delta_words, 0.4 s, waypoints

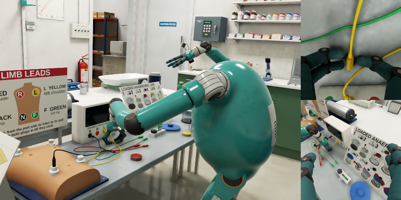R 137 140 1671, -85 50 -14, -16 0 99, 126, tips 0 -75 146, 12 74 147, -12 74 147. L -166 557 1403, -6 97 22, -80 8 -59, 19, tips 0 18 129, 12 -18 130, -12 -18 130. Base. Camera 558, 1 21 98, 100 -6 0

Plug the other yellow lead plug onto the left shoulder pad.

R right 0 L down 2 close 8t500496500i500504500m500505500 B500500500
